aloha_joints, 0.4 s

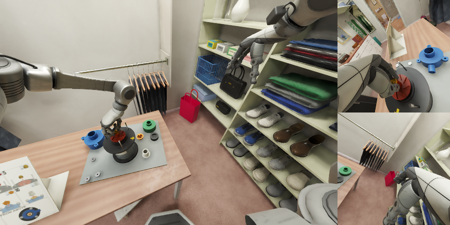R joints 64 85 -17 113 -93 100 -138, 501 -324 527, 0 0 -100, 100 0 0, 104, tips 9 -10 133, 25 112 135, 7 113 135, -11 113 131. L joints 96 46 -108 87 -74 98 -2, 547 218 220, 0 -1 -100, 58 -81 0, 13, tips 16 -36 133, 26 -63 134, 6 -68 135, -11 -45 63. Torso joints 765. Base. Camera 141 -13 699, 73 -10 -68, -13 -99 0
[1.676, 0.809, -1.882, 1.523, -1.294, 1.709, -0.029, 0.12, 0.016, -0.036, 0.133, 0.026, -0.063, 0.134, 0.006, -0.068, 0.135, -0.011, -0.045, 0.063, 1.112, 1.475, -0.294, 1.967, -1.631, 1.745, -2.407, 1.00, 0.009, -0.010, 0.133, 0.025, 0.112, 0.135, 0.007, 0.113, 0.135, -0.011, 0.113, 0.131, 0.765, 0.000, 0.000, 0.000]

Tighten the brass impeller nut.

[1.783, 0.859, -1.924, 1.868, -1.726, 1.550, -0.524, 0.01, 0.015, -0.045, 0.131, 0.025, -0.062, 0.134, 0.007, -0.062, 0.133, -0.011, -0.046, 0.060, 1.117, 1.473, -0.295, 1.968, -1.630, 1.748, -2.405, 1.00, 0.009, -0.010, 0.133, 0.025, 0.112, 0.135, 0.007, 0.113, 0.135, -0.011, 0.113, 0.131, 0.764, 0.000, 0.000, 0.000]
